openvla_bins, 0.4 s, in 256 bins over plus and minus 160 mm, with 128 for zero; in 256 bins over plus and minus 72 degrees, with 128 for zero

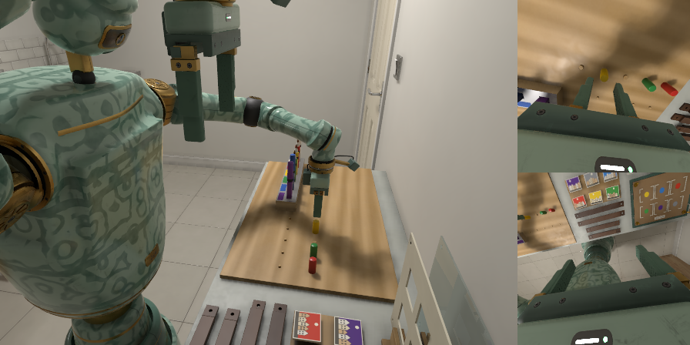R -56 -70 407, 0 90 43, -20 43 -88, 110. L 164 100 938, 0 90 43, -20 43 -88, 38. Base. Camera 590, -1 -90 -43

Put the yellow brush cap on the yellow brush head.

128 128 128 128 128 128 255 129 136 129 128 127 127 88 128 128 128
